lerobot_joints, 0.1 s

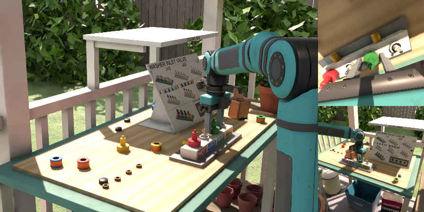R joints 21 3 101 0 76 144, 639 -223 73, 0 0 -100, 25 -97 0, 52. Base. Camera -384 609 517, 83 -49 -27, -51 -86 2
{"j1.pos": 21.1, "j2.pos": 2.6, "j3.pos": 100.8, "j4.pos": 0.1, "j5.pos": 76.4, "j6.pos": 144.1, "grip.pos": 47, "forward.pos": 0.0, "left.pos": 0.0, "turn_left.pos": 0.0}

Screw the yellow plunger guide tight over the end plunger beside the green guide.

{"j1.pos": 21.2, "j2.pos": 2.5, "j3.pos": 99.9, "j4.pos": 0.1, "j5.pos": 77.5, "j6.pos": 144.1, "grip.pos": 47, "forward.pos": 0.0, "left.pos": 0.1, "turn_left.pos": 0.0}
